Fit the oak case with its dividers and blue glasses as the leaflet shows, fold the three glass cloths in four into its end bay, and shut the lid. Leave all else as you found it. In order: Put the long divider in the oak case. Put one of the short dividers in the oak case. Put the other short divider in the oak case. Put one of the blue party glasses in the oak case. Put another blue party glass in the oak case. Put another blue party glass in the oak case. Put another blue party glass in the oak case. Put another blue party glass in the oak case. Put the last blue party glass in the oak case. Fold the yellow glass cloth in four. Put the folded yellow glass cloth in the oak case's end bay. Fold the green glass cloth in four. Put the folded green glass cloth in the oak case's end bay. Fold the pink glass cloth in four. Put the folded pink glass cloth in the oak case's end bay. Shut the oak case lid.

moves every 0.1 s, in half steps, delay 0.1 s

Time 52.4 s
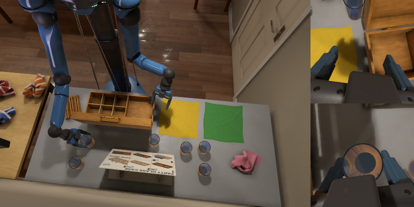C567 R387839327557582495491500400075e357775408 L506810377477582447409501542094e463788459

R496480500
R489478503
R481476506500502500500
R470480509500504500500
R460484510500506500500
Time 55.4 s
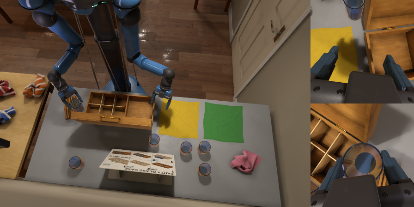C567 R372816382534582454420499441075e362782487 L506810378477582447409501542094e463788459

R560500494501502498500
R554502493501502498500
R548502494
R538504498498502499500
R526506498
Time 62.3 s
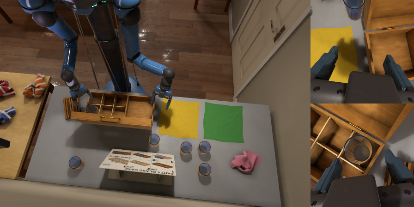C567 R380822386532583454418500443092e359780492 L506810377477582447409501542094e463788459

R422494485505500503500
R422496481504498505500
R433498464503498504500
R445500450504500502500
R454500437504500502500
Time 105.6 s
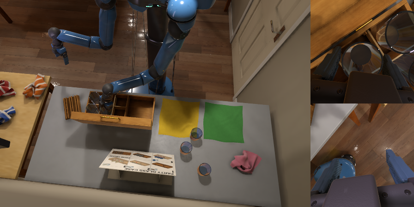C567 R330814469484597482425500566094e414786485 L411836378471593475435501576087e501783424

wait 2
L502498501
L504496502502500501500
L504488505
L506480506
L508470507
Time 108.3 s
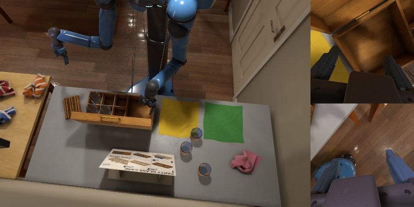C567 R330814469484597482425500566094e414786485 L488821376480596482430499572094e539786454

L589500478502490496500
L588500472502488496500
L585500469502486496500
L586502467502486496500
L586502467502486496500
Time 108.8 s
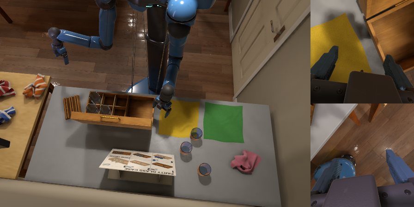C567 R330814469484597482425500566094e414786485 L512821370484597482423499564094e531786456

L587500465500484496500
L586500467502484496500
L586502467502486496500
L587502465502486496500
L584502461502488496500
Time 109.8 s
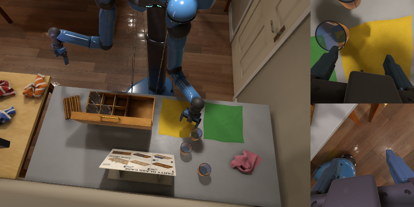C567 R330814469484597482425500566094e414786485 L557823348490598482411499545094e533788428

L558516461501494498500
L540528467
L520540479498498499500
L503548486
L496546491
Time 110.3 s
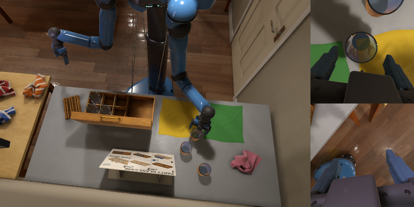C567 R330814469484597482425500566094e414786485 L569830340491598481409500542094e537786421

L495540493
L496532495
L497526496
L499516497
L499510497
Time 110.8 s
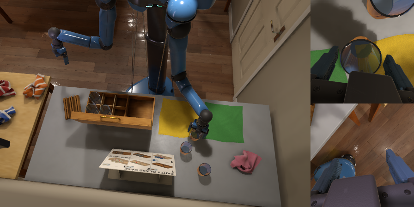C567 R330814469484597482425500566094e414786485 L568840338491598481409500542094e537786421

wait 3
L500500500500500500460
L500500500500500500460
L500500500500500500460
hold
hold
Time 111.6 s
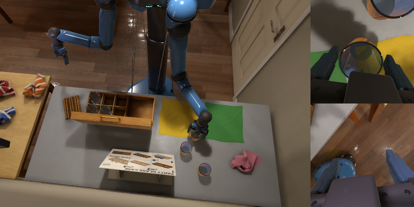C567 R330814469484597482425500566094e414786485 L568841337491598481409500542087e537786420

L499498502500500500460
L499500502500500500490
L500500500500500500490
L500498500502500501490
hold
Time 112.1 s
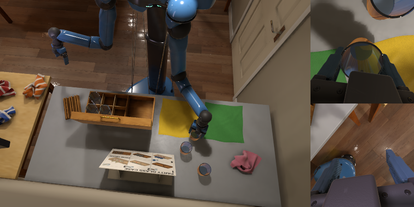C567 R330814469484597482425500566094e414786485 L567841338491598481409500542074e537786420

hold
hold
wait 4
L499496502
L498490504
L494486506
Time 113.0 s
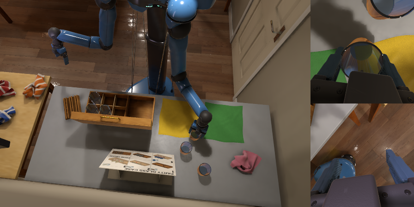C567 R330814469484597482425500566094e414786485 L567840338491598482409500542074e537786420

L491484509
L486484513500502500500
L480484516498504499500
L473488520500506500500
L468490526500506500500
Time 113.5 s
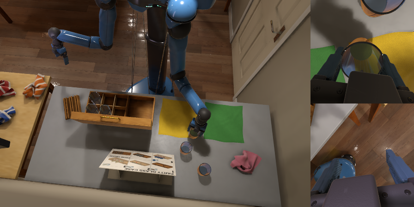C567 R330814469484597482425500566094e414786485 L563837341491598481410500544074e534787425

L464490528500506500500
L463492530500506500500
L463492530499508502500
L463490530499508502500
L462490529502508501500
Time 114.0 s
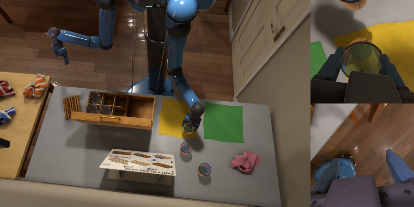C567 R330814469484597482425500566094e414786485 L554834349490598481413500549074e530788434

L460490528502508501500
L459490526500508500500
L458488523500508500500
L458486523500508500500
L458486523500508500500
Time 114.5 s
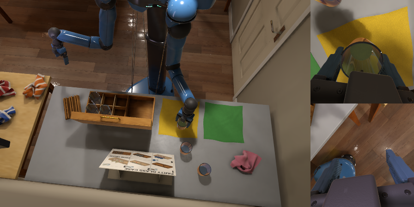C567 R330814469484597482425500566094e414786485 L543832356489598483417500556074e527788443

L457486520499508502500
L457486520499508502500
L460486519500508500500
L463486519500508500500
L466488516500508500500
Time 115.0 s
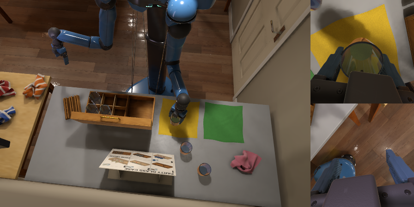C567 R330814469484597482425500566094e414786485 L531828362488598484421500562074e527787450

L472490514502506501500
L475492512501504503500
L481492510499504502500
L485494508
L490496506500502500500
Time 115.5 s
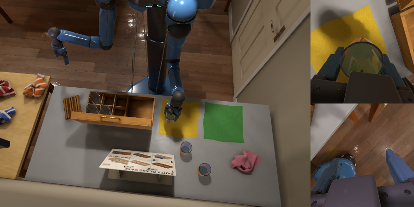C567 R330814469484597482425500566094e414786485 L524826365486598484425500566074e528787453

L494496503
hold
hold
hold
L500498500
L497496501
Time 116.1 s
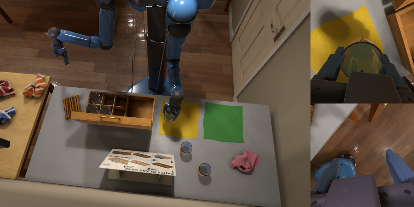C567 R330814469484597482425500566094e414786485 L523826366486598485425500566074e529787453

L494496503500502500500
L491494504
L488494505500502500500
L486492506500502500500
L480490507500504500500
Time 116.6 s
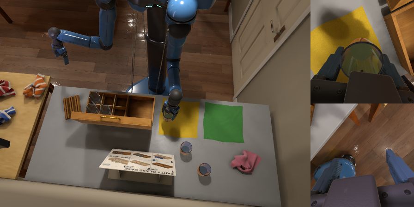C567 R330814469484597482425500566094e414786485 L520825367486598485426500567074e529786454

L477490508
L475488509500504500500
L471486512500504500500
L468486512499506502500
L466486513499506502500
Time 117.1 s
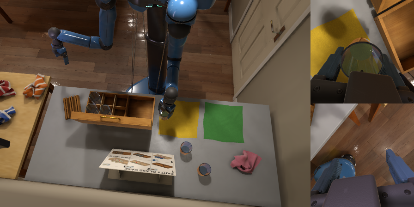C567 R330814469484597482425500566094e414786485 L513822370485598485429500571074e532786455

L463484514500506500500
L459484517500506500500
L456484515502506501500
L453488516
L452492517499502502500
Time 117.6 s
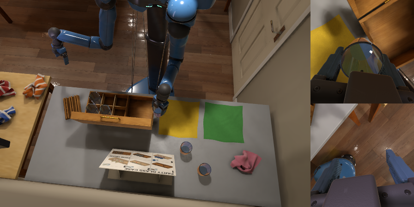C567 R330814469484597482425500566094e414786485 L501818374485598486432500574074e535786453

L452496517499502502500
L452498517
L452498517500502500500
L450496516
L451496515
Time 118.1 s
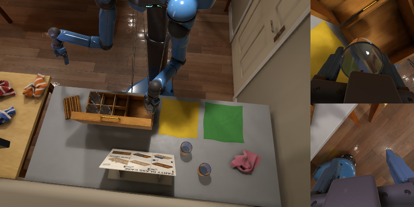C567 R330814469484597482425500566094e414786485 L487818379485598486434501575074e538787450

L453498516501502503500
L452498517
L452496517500502500500
L452498517500502500500
L452498517
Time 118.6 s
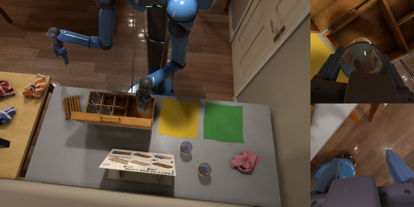C567 R330814469484597482425500566094e414786485 L474818383485598486435500576074e537787444

L450496516
L452498517500502500500
L452498517
L452500517
L452498517
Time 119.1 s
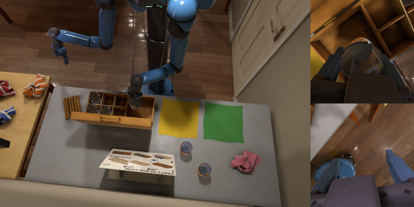C567 R330814469484597482425500566094e414786485 L461818388485598486435501576074e532788438

L452498517
L452498517
L453498516
L453498516
L450498516
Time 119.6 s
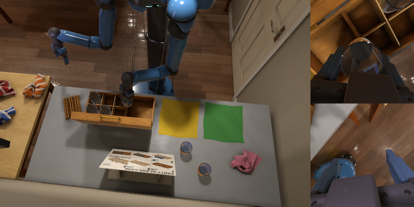C567 R330814469484597482425500566094e414786485 L447818393485598486435501576074e524788434

L450500516
L452500517
L452498517
L452496517
L453498516
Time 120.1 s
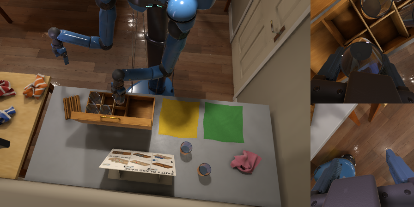C567 R330814469484597482425500566094e414786485 L434818397485598486435501576074e514787431

L454500514
L453498511
L457498509
L460500506
L465500506
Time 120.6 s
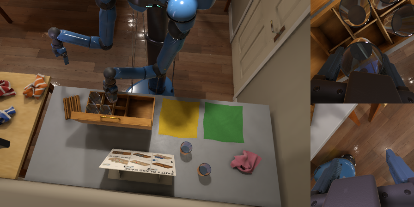C567 R330814469484597482425500566094e414786485 L422818400485598486435501576074e504784429

L468498505
L474500506
L479502505
L485506503
L490506501
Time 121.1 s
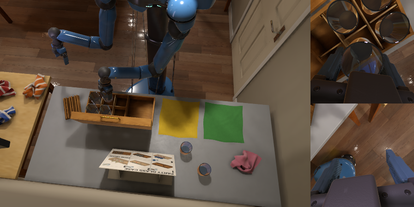C567 R330814469484597482425500566094e414786485 L415819402485598486435501576074e499783429

L495506502
L497506501
L500504500
L500500500
L500500500
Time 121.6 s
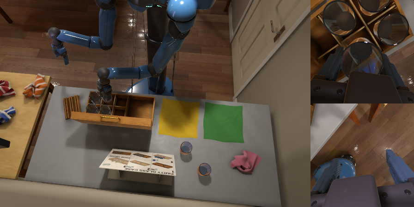C567 R330814469484597482425500566094e414786485 L414821402485598486435500576074e498782429

hold
hold
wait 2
L500502500
L500506500
L502508501
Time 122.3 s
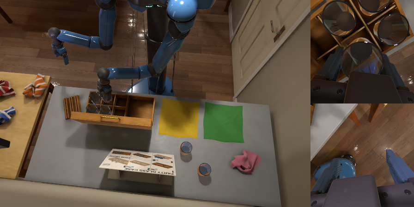C567 R330814469484597482425500566094e414786485 L413822402484598486435500576074e498782429

L502508501
L502510501
L500510500
L500510500
L500508500
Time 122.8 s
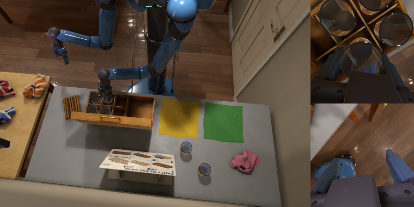C567 R330814469484597482425500566094e414786485 L414825402485598486435500576074e499783429

L502508501
L502508501
L500510500
L500510500
L500508500
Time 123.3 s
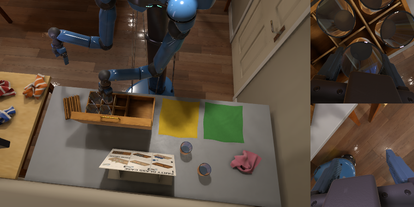C567 R330814469484597482425500566094e414786485 L414828402484598486435500576074e500783429

L500508500
L500510500
L500510500
L502508501
L502508501
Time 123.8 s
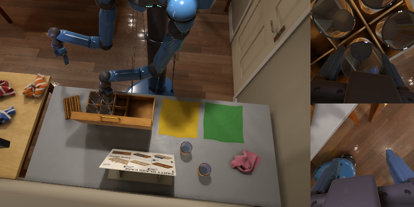C567 R330814469484597482425500566094e414786485 L414831401485598486435500576074e500783429

L500510500
L500510500502500501500
L500508500
L502508501
L501510503
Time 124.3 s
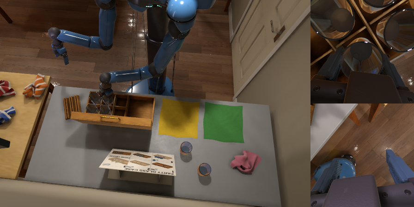C567 R330814469484597482425500566094e414786485 L414834401484598487435500576074e500783429

L501510503
L500510500
L500510500
L500508500
L500508500
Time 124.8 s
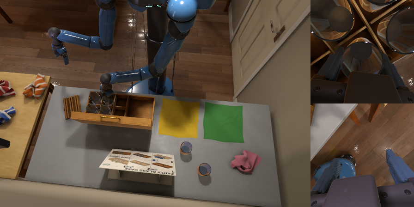C567 R330814469484597482425500566094e414786485 L413838402484598487435500576074e500783429

L502506501
L502502501
hold
L500502500500500500500
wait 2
L500498500
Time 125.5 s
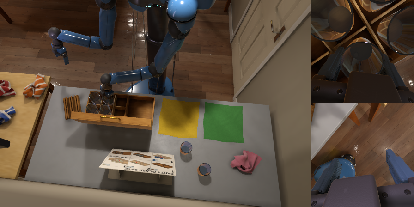C567 R330814469484597482425500566094e414786485 L414838402484598486435500576074e501783429

hold
hold
hold
L500500500500500500512
hold
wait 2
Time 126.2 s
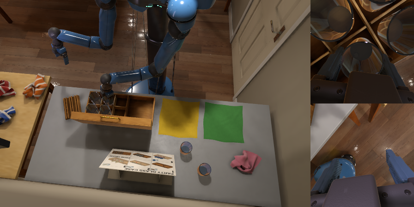C567 R330814469484597482425500566094e414786485 L413838402484598487435500576086e500783429

hold
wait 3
L502498501
L502494501
L502486501
L504480502
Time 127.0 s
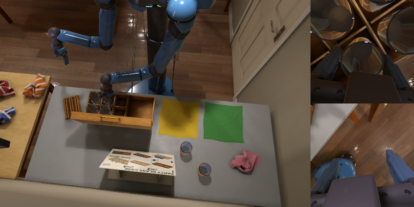C567 R330814469484597482425500566094e414786485 L414837402484598487435500576086e501783429

L504472505
L506464506
L510458503
L516458500500500500503
L530468491
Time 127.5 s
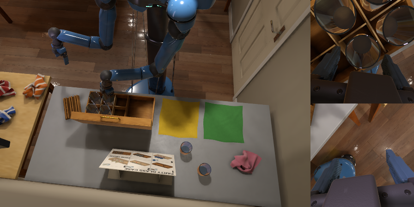C567 R330814469484597482425500566094e414786485 L416827403484598487435500576086e502784430

L548480483499500502504
L566488474
L574490467497500501500
L579492467
L579492467497500501503
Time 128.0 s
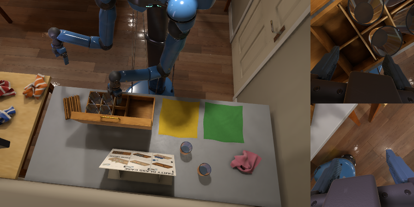C567 R330814469484597482425500566094e414786485 L434823395482597486435500576090e516787431

L580492466
L582492467
L581494468500498500500
L582496469499496502500
L584498470498494499500
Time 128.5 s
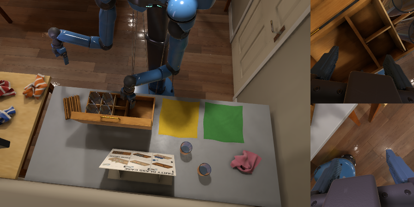C567 R330814469484597482425500566094e414786485 L456821386481597485435499576093e531788437

L585500473498492499500
L582502474498492499500
L583500472499492497500
L583500472501492498500
L583500472500492500500
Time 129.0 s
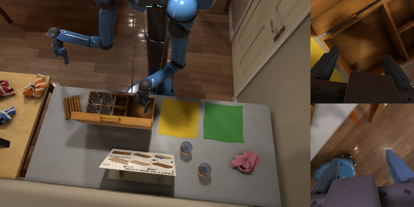C567 R330814469484597482425500566094e414786485 L479821378482597484430499571093e538787447

L585502473498492499500
L583500472499490497500
L581500464499488497500
L577500458499488497500
L574502451501486498500
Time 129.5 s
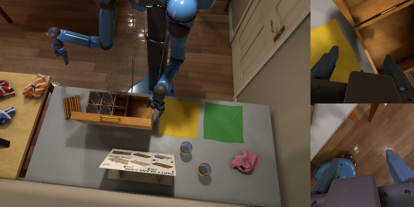C567 R330814469484597481425500566094e414786485 L501822370484597482423499564093e535786453

L573502449501484498500
L574500447502482496500
L572500446502482496500
L572500446502484496500
L574500447501484498500
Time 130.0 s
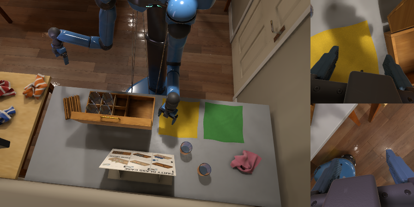C567 R330814469484597482425500566094e414786485 L521822355488598482414499552093e529788443

L572500446501484498500
L571502445502484496500
L561502437501486498500
L551504430501490498500
L547504425499492497500
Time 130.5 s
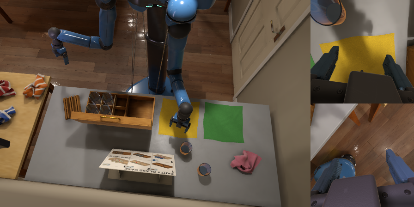C567 R330814469484597482425500566094e414786485 L539822339491598482409499540093e531787425

L543504423498492499500
L543506423498492499500
L541508429500494500500
L529518443500496500500
L517530459498496499500
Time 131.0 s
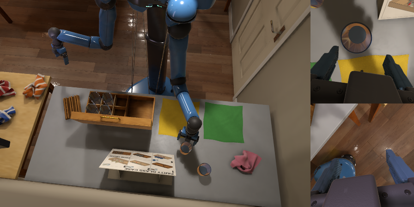C567 R330814469484597482425500566094e414786485 L549825319492598481406499535093e536783407

L506542476
L499546486
L495544493
L497538494
L498530495
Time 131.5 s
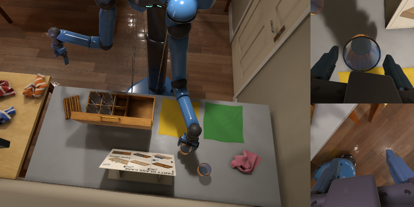C567 R330814469484597482425500566094e414786485 L550837315493598481406500534093e536782404

L498524495
L499516497
L499508497
hold
hold
